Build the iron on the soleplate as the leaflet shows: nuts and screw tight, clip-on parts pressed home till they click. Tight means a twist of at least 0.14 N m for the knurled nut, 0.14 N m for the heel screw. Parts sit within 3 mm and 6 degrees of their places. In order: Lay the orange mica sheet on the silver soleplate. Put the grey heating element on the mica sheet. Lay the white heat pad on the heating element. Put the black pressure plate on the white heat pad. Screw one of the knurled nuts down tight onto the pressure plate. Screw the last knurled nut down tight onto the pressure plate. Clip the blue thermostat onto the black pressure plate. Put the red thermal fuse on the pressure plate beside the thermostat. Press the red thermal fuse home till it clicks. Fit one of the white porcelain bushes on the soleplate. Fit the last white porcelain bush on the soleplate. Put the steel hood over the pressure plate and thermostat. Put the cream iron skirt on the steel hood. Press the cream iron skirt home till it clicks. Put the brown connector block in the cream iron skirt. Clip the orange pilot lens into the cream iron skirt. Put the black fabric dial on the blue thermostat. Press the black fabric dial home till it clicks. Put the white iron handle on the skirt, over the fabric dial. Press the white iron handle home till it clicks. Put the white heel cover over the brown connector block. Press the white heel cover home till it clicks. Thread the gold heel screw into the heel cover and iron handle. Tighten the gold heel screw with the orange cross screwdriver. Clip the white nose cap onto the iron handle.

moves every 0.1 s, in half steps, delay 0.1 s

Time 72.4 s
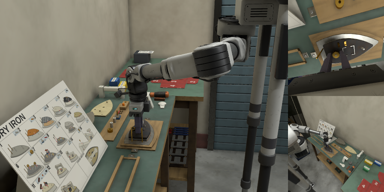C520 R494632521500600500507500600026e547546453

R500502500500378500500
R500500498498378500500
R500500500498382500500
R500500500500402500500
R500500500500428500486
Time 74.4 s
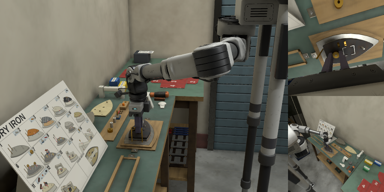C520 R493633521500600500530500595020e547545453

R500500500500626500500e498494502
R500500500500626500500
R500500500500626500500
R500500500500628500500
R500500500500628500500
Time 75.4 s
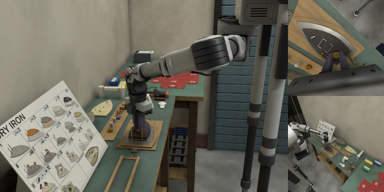C520 R494633521501600501561500421020e545541454

R500500500500574500500
R500500500500574500500
R500500500500570500500
R500498500500546500500
R500498500500520500500
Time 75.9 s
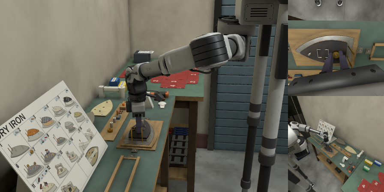C520 R494633521501600501501501400020e545539455

hold
hold
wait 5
R502496500500502500510
R502496500500502500508
hold
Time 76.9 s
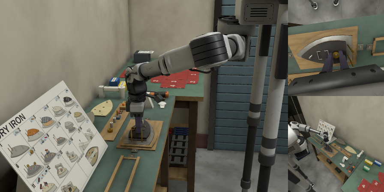C520 R494633521501600501493501400020e545539455

hold
hold
hold
hold
hold
hold
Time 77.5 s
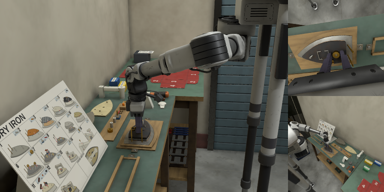C520 R494632521501600501492501400028e545539455

hold
R500502500
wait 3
R498476500
R498450500500498500500e512476500
R491436506500486500500e510474500
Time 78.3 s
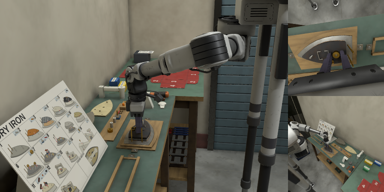C520 R494631521501600501492501400028e545538455

R484442511500468500510e499474506
R476464512500438500500
R474490515500414500500
R470506515500400502500
R467512518500398502500
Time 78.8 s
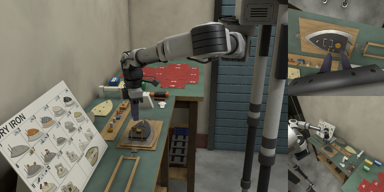C520 R489620523501600501532500405028e544533457

R464514516500398500500
R465514518500398500500
R467512518500398500500
R467512518500398500500
R467512518500398500500
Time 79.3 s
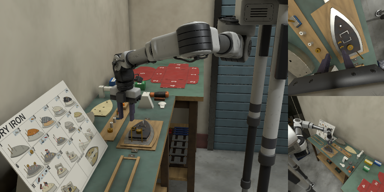C520 R481623527500600500594500466038e535533462

R465514518500398502500
R465514518500398500500
R465512518500396500500
R467512518500396500500
R469512518500398500500
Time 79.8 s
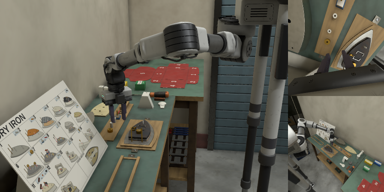C520 R472627532501600500585499553038e526534469

R470514515500402500500
R474514515500408500500
R478518512500428500500
R481522509500450500500
R487526506500474500500
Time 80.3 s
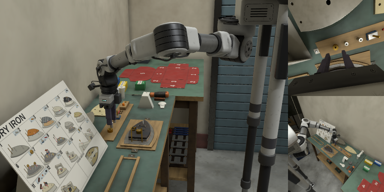C520 R465630536501600500519500598038e520535475

R494526503
R498516502
hold
hold
hold
hold
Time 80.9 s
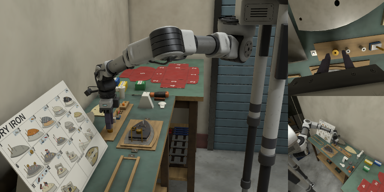C520 R463635537501600500508500600038e517538476

R500510498
R500518498500500502500
R502520498
R502516498
hold
hold
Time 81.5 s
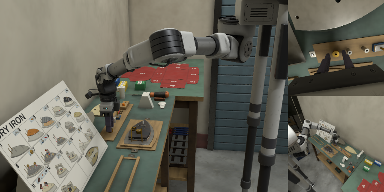C520 R463639536500600500508500600038e517540476

hold
R500500500500500500479
hold
hold
hold
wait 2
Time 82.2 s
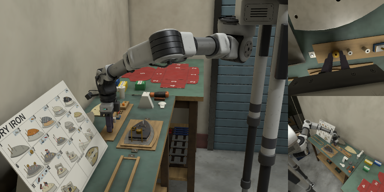C520 R463639536500600500508500600021e517540476

hold
R498500500500500500494
hold
R500500500
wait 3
R509480503500496500500
R519462503500488500500
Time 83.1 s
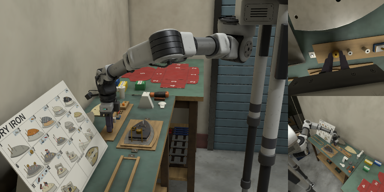C520 R463639536500600500508500600021e517540476

R536458506500456500500
R550468508500424500500
R564472509500404500500
R573474512500400498500e528466485
R575474511502398498500e532490474
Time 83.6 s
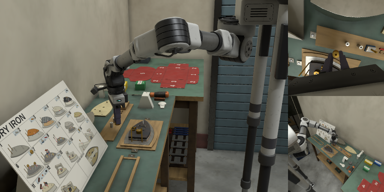C520 R473630538500600500462500593021e522530474

R575476511502398498500e532498472
R571478510500400498500e529508471
R565480511500406498500e525502478
R552492507500424500500e516498489
R539502505500446500500
